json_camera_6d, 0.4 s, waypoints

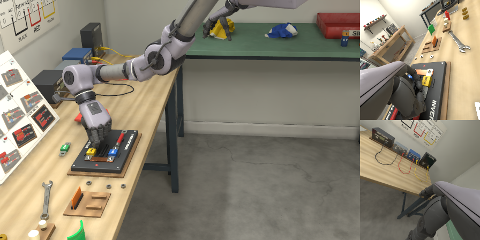R 163 -365 1841, 3 89 46, -86 -21 46, 96, tips 15 -12 123, 26 105 124, 5 106 125, -16 106 122, -40 102 103. L -266 80 1319, 3 89 46, -59 -36 72, 1, tips 15 -34 108, 22 -56 110, 5 -45 63, -12 -43 55, -28 -40 51. Base. Camera 704, -3 -89 -46
{"right": {"position": [0.163, -0.365, 1.841], "rotation": [-0.503, 0.407, -0.763, -0.864, -0.209, 0.459], "gripper": 0.096, "thumb": [0.015, -0.012, 0.123], "index": [0.026, 0.105, 0.124], "middle": [0.005, 0.106, 0.125], "ring": [-0.016, 0.106, 0.122], "little": [-0.040, 0.102, 0.103]}, "left": {"position": [-0.266, 0.080, 1.319], "rotation": [-0.804, 0.292, -0.519, -0.595, -0.356, 0.721], "gripper": 0.001, "thumb": [0.015, -0.034, 0.108], "index": [0.022, -0.056, 0.110], "middle": [0.005, -0.045, 0.063], "ring": [-0.012, -0.043, 0.055], "little": [-0.028, -0.040, 0.051]}, "base": [0.000, 0.000, 0.000]}

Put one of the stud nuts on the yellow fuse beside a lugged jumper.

{"right": {"position": [0.163, -0.365, 1.841], "rotation": [-0.503, 0.407, -0.762, -0.864, -0.209, 0.459], "gripper": 0.096, "thumb": [0.015, -0.012, 0.123], "index": [0.026, 0.105, 0.124], "middle": [0.005, 0.106, 0.125], "ring": [-0.016, 0.106, 0.122], "little": [-0.040, 0.102, 0.103]}, "left": {"position": [-0.267, 0.083, 1.318], "rotation": [-0.954, -0.115, 0.277, 0.299, -0.446, 0.843], "gripper": 0.000, "thumb": [0.016, -0.041, 0.105], "index": [0.021, -0.047, 0.105], "middle": [0.005, -0.045, 0.063], "ring": [-0.012, -0.042, 0.056], "little": [-0.027, -0.040, 0.051]}, "base": [0.000, 0.000, 0.000]}
